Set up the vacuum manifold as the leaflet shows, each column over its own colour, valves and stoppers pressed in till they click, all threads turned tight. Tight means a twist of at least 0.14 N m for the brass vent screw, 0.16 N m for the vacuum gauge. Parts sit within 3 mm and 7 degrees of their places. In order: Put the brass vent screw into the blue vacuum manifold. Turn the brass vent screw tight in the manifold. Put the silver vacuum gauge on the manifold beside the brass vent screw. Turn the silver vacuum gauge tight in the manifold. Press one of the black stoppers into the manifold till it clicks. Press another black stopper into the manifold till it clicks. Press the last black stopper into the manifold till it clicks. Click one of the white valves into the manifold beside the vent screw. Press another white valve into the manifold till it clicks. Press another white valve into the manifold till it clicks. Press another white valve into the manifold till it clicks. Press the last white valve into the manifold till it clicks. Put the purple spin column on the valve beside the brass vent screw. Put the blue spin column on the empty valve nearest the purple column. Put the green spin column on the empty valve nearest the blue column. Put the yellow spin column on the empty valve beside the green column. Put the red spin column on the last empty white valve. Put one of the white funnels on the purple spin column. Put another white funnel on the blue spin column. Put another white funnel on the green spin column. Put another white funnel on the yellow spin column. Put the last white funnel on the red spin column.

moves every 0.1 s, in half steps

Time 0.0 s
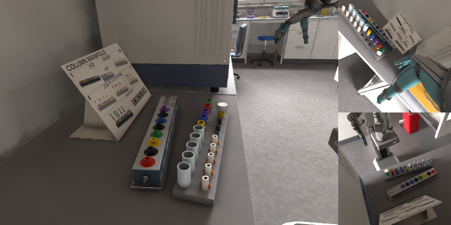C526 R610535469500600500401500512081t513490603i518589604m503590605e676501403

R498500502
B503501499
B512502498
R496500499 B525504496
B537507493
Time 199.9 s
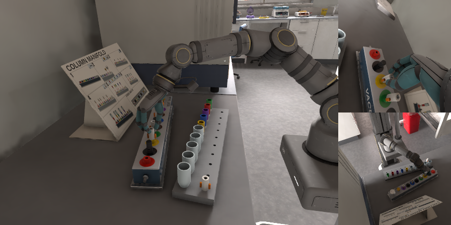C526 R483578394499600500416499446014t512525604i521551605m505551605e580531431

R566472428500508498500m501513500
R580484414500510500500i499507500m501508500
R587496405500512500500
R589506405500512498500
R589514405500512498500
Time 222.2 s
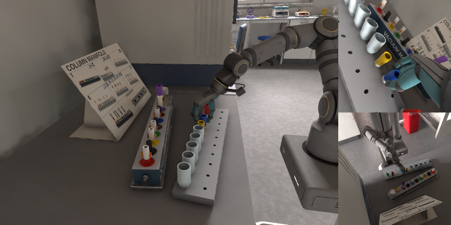C526 R525592428500600500401500488019t513522604i520554605m506552605e625527452

Rt500504500i500496500m500495500
Rt500499500i500496500m500501500
R498498500t500503499i500499500m499498499
R500486500t501508498i500498499m499496498
R498472500t501512497i499497499m499494498
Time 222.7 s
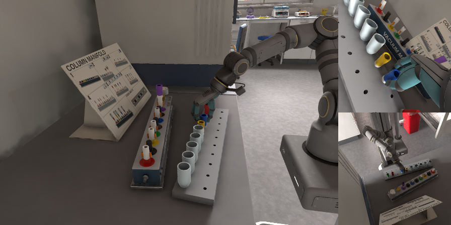C526 R525592428500600500401500488016t513523604i520552605m505550605e625526452

R488456500t501509498i499497499m500496499
R472448500500496500500i499496499
R443438500500492498500
R419432501500486500500t500508498m500496498e424520510
R401428499500484500500e404524505
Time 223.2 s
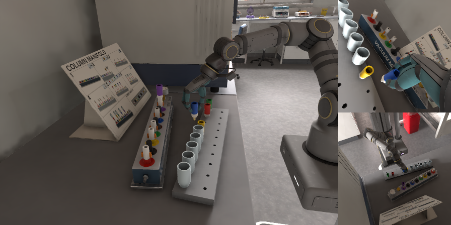C526 R515579428500600500402500482014t513524604i520553605m505550605e618528452

R395430500500484500500t500510498i500495499m500495498e393528498
R391434500502484500500t500511497i499494498e385530485
R391440500502482502500t500512497m500495498
R397454500500484502500
R411470500500486502500
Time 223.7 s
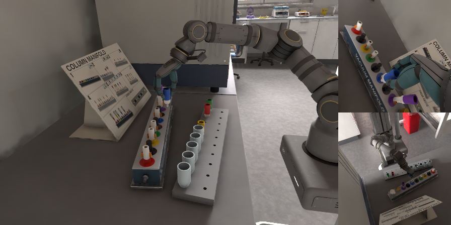C526 R494566428500600500404500471014t513525604i520552605m506550605e594535449

R437492500t501511497
R464506501502494502500
R484508502
hold
hold
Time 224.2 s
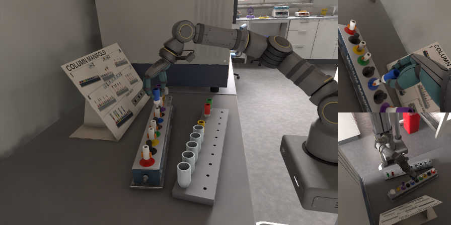C526 R485566428500600500406500466014t513525604i520552605m506550605e584539445

R500500500
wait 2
R500502502498500500500
R499506504
R499510504
R500514502
